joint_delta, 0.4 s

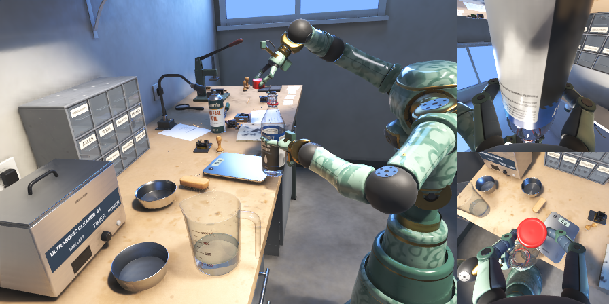R joints 122 17 -83 86 83 -73 136, 480 64 316, 62 35 -71, 49 -87 0, 29, tips 0 -21 96, 0 19 96. L joints 74 64 -84 124 -39 -14 24, 444 70 157, 67 -74 0, 74 67 0, 55, tips 0 33 96, 0 -33 97. Torso joints 335. Camera 312 976 519, 26 -88 -41, -96 -25 -7

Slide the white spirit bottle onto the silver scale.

R501533504563497491531485t500512497i500484495 L535456460504539470465485t500467491i500548479
